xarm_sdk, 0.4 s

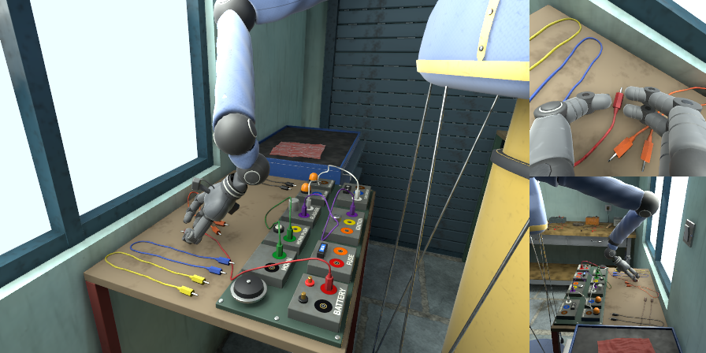R 723 -170 21, 64 -27 -72, -12 -96 25, 18, tips 0 -21 159, 15 19 160, -15 20 160. Base. Camera 600 580 453, -10 -93 -36, -99 10 1
arm.set_servo_cartesian([723.2, -169.9, 20.7, 160.9, -40.2, 5.4])
arm.set_gripper_position(101)
arm.move_thumb(0.0, -21.1, 158.8)
arm.move_index(15.2, 19.3, 159.8)
arm.move_middle(-15.2, 19.8, 160.1)
base.move(0.0, 0.0, 0.0)

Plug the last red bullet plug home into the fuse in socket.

arm.set_servo_cartesian([723.9, -172.7, 10.2, 161.0, -40.3, 5.4])
arm.move_thumb(0.0, -21.8, 158.6)
arm.move_middle(-15.2, 19.9, 160.1)
